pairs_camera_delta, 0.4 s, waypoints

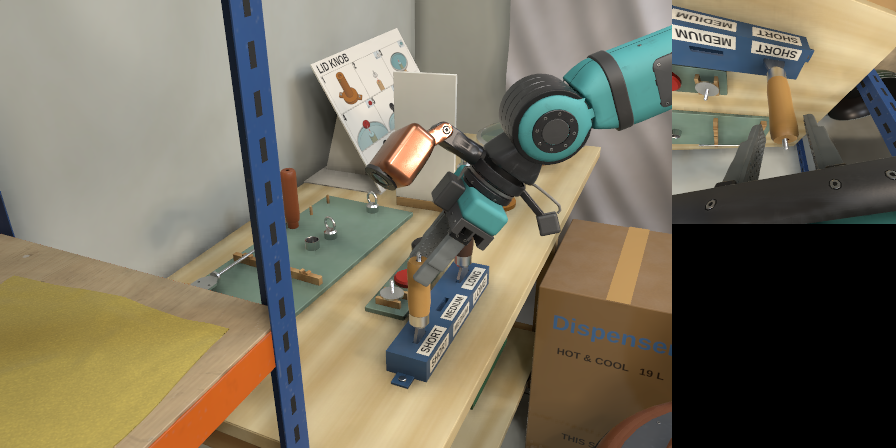R 108 49 801, -54 74 39, -2 45 -89, 43. Camera 545, -6 -90 -44

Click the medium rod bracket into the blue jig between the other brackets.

position x=-34 y=-78 z=-7 rotation rx=+0.1 ry=-6.2 rz=-8.9 grip=-17
